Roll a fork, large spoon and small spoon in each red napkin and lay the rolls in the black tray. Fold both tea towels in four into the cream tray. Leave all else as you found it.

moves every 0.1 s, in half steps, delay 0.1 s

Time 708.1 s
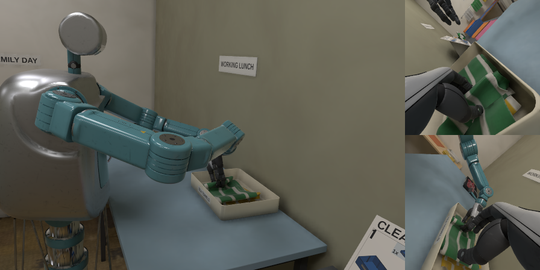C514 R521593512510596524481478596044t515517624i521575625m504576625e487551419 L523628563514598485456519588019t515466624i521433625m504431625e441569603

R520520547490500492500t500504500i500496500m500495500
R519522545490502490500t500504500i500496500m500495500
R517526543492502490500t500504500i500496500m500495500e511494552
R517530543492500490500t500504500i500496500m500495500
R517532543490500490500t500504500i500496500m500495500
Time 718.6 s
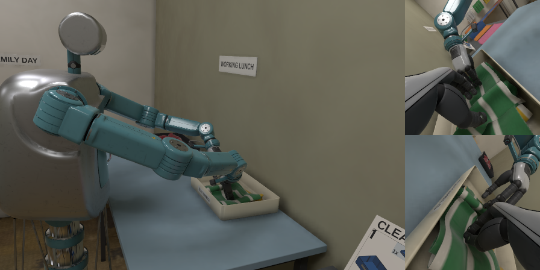C514 R536628532523597511480494598000t514546623i521551625m505548624e485565454 L526620555515597482456523587041t515481624i521425626m504426625e443569601

L502534490
L501530496
L500524498
hold
L500506500
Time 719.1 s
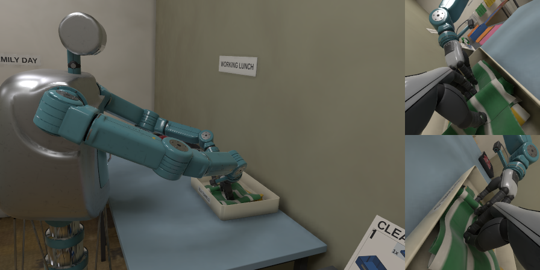C514 R536628532523597511480494598000t514546623i521551625m505548624e485565454 L526626553516597479457526586040t515481624i521425626m504426625e443571599

hold
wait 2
L500504502t500501500
L499504506
L498504508
L496504509t500502500
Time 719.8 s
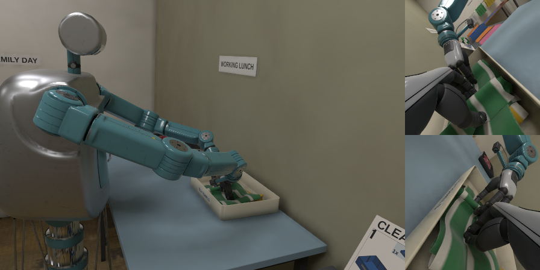C514 R536628532523597511480494598000t514546623i521551625m505548624e485565454 L526627554516597479457525586039t515480624i521425626m504426625e443571599

L495502511
L495502513t500504501
L495502513
L495502511t500504501
L498502510
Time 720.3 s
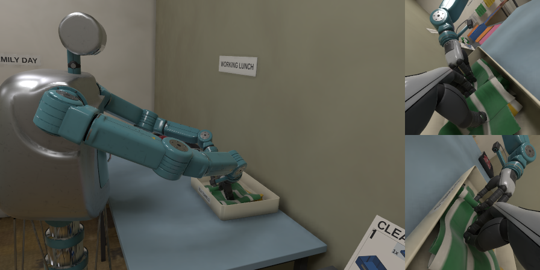C514 R536628532523597511480494598000t514546623i521551625m505548624e485565454 L525627557516597480457525586040t515481625i521425626m504426625e441571601

L498502508t500503500
hold
hold
hold
hold
